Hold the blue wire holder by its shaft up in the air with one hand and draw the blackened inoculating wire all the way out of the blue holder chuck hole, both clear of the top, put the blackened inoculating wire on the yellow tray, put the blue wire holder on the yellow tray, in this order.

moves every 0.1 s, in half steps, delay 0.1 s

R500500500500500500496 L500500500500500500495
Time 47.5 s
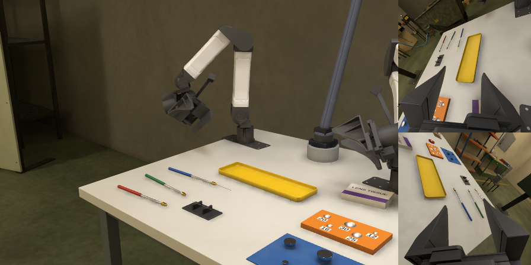C517 R494585594506523403426435480075 L582586523413536533549560563075

R503502487509498500500 L487496502491510504500
R506506466521498498490 L469488504478526513492
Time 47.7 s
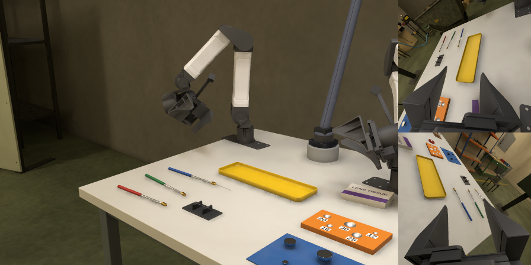C517 R494585594506523403426435480075 L582586523413536533549560563070

R501506439537496502500 L446482509465544520500
R491504419544498503493 L428480511457556526493
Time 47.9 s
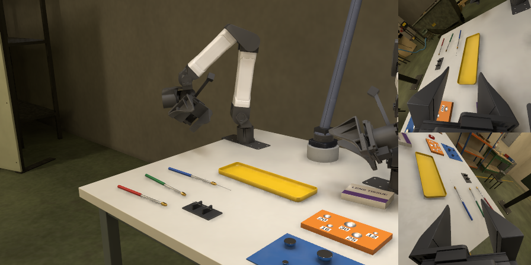C517 R494586592507528404426437476065 L580586523415537537552564556062

R487512411551498499500 L416486515453564528500
R489524405555498495494 L412494517452568528492
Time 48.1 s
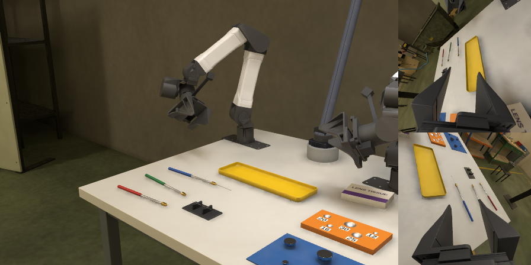C517 R493587583509544411426443464058 L572584525421536550555578531055

R491532406556496497500 L413502518451568527500
R494540407556496497493 L414510520451568527492
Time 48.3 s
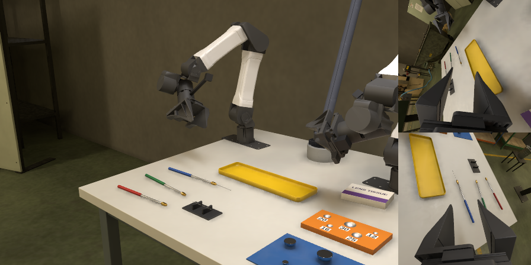C517 R493589574511560420426451454052 L564584527430538561551585506047

R495550413556496497500 L416516519451568527500
R496558419556496497494 L416520519451568527493
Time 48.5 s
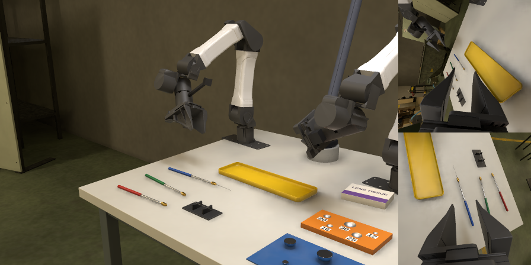C517 R492592567512569429426458447045 L559584528438541567546588488039

R498566429555494495500 L419526518452566524500
R499574440555494495497 L422530518453566523496
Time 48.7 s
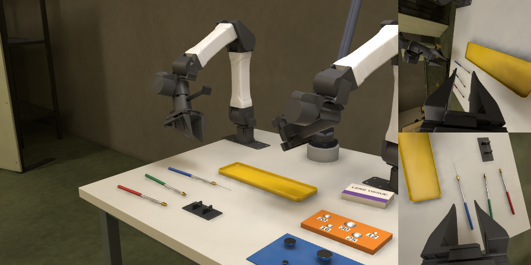C517 R491598558513583446427472438039 L549586530452549573528587460032

R499574453549496496500 L435532517458560519500
R498566470541496497500 L446530513463550516500
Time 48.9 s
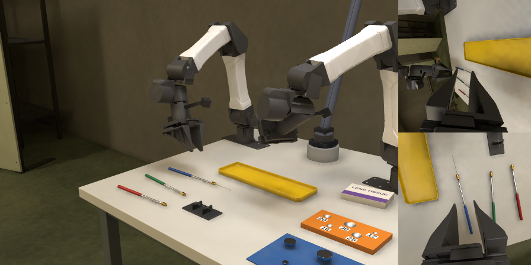C517 R491603553515589458428481434036 L543588531461555574515583447028

R500546482528498497500 L466522508476534510500
L481512503487518504500
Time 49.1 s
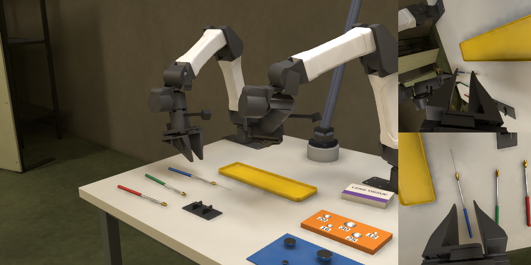C517 R491611550516595472428492431036 L537591533471563572498575434028

R501510497508500498500
hold
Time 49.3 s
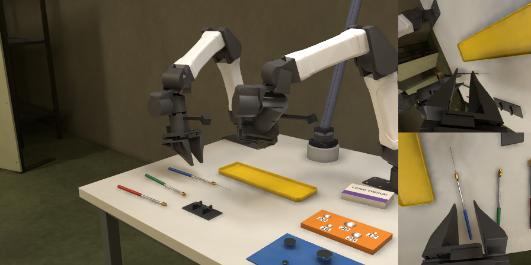C517 R491612549517595475429494430036 L536591533474565572494573432028

hold
R500508500502500499497
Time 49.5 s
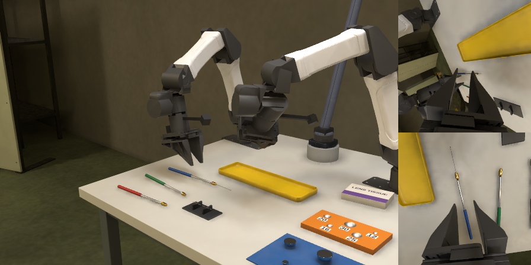C517 R491612549517596476429495430036 L536591533474565572494573432028

R504528507504498494500
R508552516506496490500
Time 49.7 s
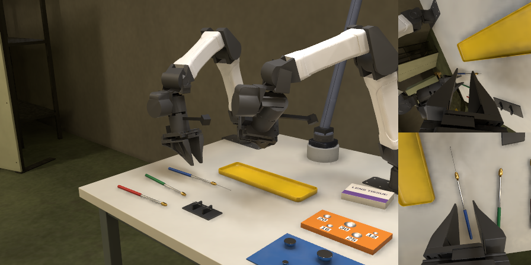C517 R491612549517595476428495430033 L536591533474565572494573432028

R511564517507496488500
R504560513505498488497
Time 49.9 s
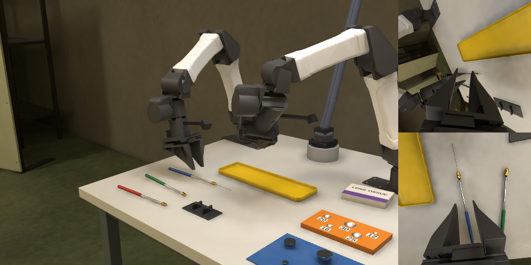C517 R492617551520595478430498429033 L536591533474565572494573432028

R499550507
R500540504
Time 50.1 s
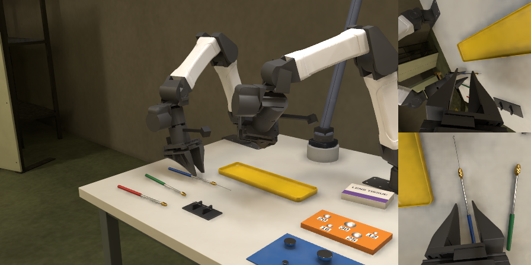C517 R492622552523595479430501429030 L536591533474565572494573432028

hold
R504516503
